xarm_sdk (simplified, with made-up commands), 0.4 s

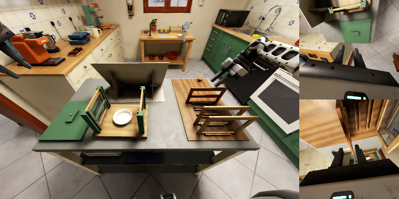R 539 -409 180, 5 50 -87, -100 9 -1, 36. L 407 331 368, 36 11 -93, -85 45 -27, 28. Base. Head -5 46. Camera 121 -8 505, 70 -7 -71, -9 -100 0
right.set_servo_cartesian([538.9, -409.2, 179.8, -179.7, 30.1, -95.0])
right.set_gripper_position(278)
left.set_servo_cartesian([407.0, 330.7, 368.1, -163.5, 14.8, -113.8])
left.set_gripper_position(216)
base.move(0.0, 0.0, 0.0)
head.move(-5.4, 45.5)

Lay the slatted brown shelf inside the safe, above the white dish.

right.set_servo_cartesian([537.8, -401.9, 156.8, -179.6, 30.1, -95.0])
left.set_servo_cartesian([407.0, 330.6, 368.1, -163.6, 14.9, -114.0])
head.move(-5.2, 45.5)
